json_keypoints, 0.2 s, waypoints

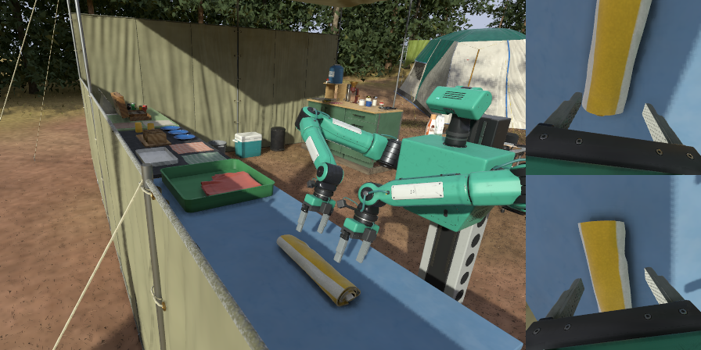R 602 -141 102, 31 0 -95, -95 1 -31, 93. L 609 57 102, 33 1 -94, -94 1 -33, 93. Base. Camera 1278 626 670, -49 -80 -34, -86 51 3
{"right": {"points": [564.1, -140.8, 215.8, 655.7, -141.6, 119.7, 548.2, -140.9, 84.0]}, "left": {"points": [569.8, 55.8, 215.3, 555.6, 57.8, 83.4, 662.6, 56.3, 120.5]}, "base": [0.0, 0.0, 0.000]}

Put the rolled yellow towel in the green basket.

{"right": {"points": [597.4, -141.9, 218.3, 679.9, -142.3, 111.3, 557.6, -141.4, 89.1]}, "left": {"points": [605.0, 53.7, 218.0, 566.6, 56.3, 88.3, 689.5, 54.5, 112.3]}, "base": [-0.2, 0.2, 0.000]}
